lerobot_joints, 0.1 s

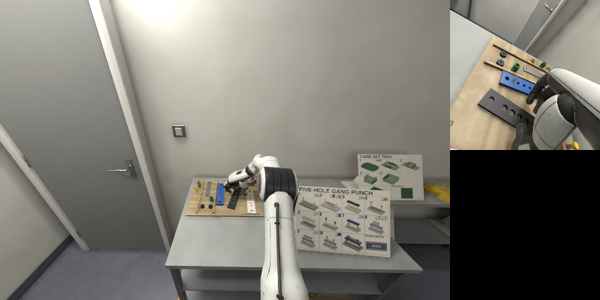R joints 23 47 72 23 72 -120, 729 -139 39, 0 0 -100, 56 83 0, 30, tips 23 31 157, 23 103 158, 9 62 106, -14 57 93, -31 55 84. Torso joints 510. Base. Camera 30 130 756, 85 -24 -46, -27 -96 0
{"j1.pos": 23.2, "j2.pos": 47.0, "j3.pos": 71.5, "j4.pos": 22.5, "j5.pos": 72.1, "j6.pos": -120.3, "grip.pos": 22, "thumb_x.pos": 22.7, "thumb_y.pos": 30.5, "thumb_z.pos": 156.6, "index_x.pos": 23.1, "index_y.pos": 102.7, "index_z.pos": 158.2, "middle_x.pos": 8.8, "middle_y.pos": 61.7, "middle_z.pos": 105.6, "ring_x.pos": -14.2, "ring_y.pos": 57.5, "ring_z.pos": 93.3, "little_x.pos": -30.6, "little_y.pos": 55.4, "little_z.pos": 84.3, "t1.pos": 510.2, "forward.pos": 0.0, "left.pos": 0.0, "turn_left.pos": 0.0}

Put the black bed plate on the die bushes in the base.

{"j1.pos": 23.2, "j2.pos": 47.5, "j3.pos": 71.6, "j4.pos": 22.9, "j5.pos": 71.6, "j6.pos": -120.5, "grip.pos": 22, "thumb_x.pos": 23.5, "thumb_y.pos": 31.0, "thumb_z.pos": 156.5, "index_x.pos": 23.1, "index_y.pos": 102.8, "index_z.pos": 158.1, "middle_x.pos": 8.8, "middle_y.pos": 61.6, "middle_z.pos": 105.5, "ring_x.pos": -14.3, "ring_y.pos": 57.5, "ring_z.pos": 93.3, "little_x.pos": -30.4, "little_y.pos": 55.3, "little_z.pos": 84.0, "t1.pos": 510.1, "forward.pos": 0.1, "left.pos": -0.1, "turn_left.pos": 0.0}
